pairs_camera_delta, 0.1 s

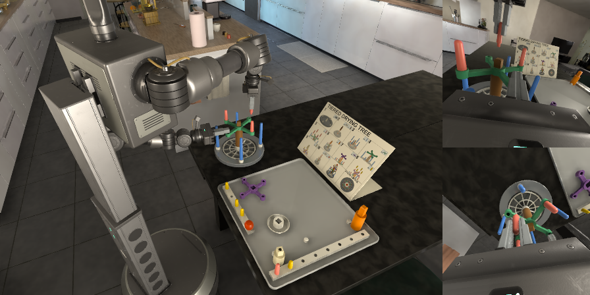R 147 -204 1334, 3 77 64, -1 64 -77, 13. L 27 -82 1310, 98 -17 13, 22 62 -76, 0. Base. Camera 1753, -5 -77 -64

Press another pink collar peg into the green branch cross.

R: position x=-8 y=+0 z=+33 rotation rx=+0.3 ry=+0.2 rz=-0.2 grip=-13 | L: position x=+0 y=+0 z=+0 grip=+1
